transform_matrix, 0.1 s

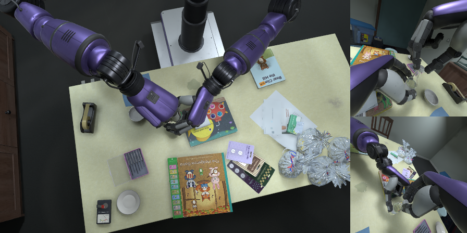R 713 -338 202, -1 0 -100, 69 72 -1, 17, tips 27 57 218, 42 101 219, 11 101 219, -18 73 103, -38 72 94. L 712 -332 84, -15 -83 -53, -98 17 0, 44, tips 27 -47 217, 42 -117 219, 11 -119 219, -18 -74 98, -39 -73 89. Camera 985 -352 1157, -24 6 -97, 22 98 0
right matrix: -0.724 0.689 -0.012 0.713 0.689 0.724 -0.002 -0.338 0.007 -0.010 -1.000 0.202; gripper: 0.017; thumb: 0.027 0.057 0.218; index: 0.042 0.101 0.219; middle: 0.011 0.101 0.219; ring: -0.018 0.073 0.103; little: -0.038 0.072 0.094
left matrix: -0.094 -0.985 -0.146 0.712 -0.523 0.174 -0.835 -0.332 0.847 -0.003 -0.531 0.084; gripper: 0.044; thumb: 0.027 -0.047 0.217; index: 0.042 -0.117 0.219; middle: 0.011 -0.119 0.219; ring: -0.018 -0.074 0.098; little: -0.039 -0.073 0.089

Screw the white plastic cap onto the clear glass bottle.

right matrix: -0.544 0.839 -0.006 0.712 0.839 0.544 -0.002 -0.338 0.001 -0.006 -1.000 0.201; gripper: 0.002; thumb: 0.027 0.063 0.217; index: 0.041 0.099 0.219; middle: 0.011 0.098 0.218; little: -0.037 0.071 0.095
left matrix: -0.091 -0.985 -0.145 0.712 -0.525 0.172 -0.834 -0.332 0.846 0.000 -0.533 0.082; gripper: 0.030; thumb: 0.029 -0.073 0.210; index: 0.040 -0.104 0.216; middle: 0.010 -0.106 0.215; ring: -0.018 -0.075 0.098; little: -0.038 -0.073 0.089
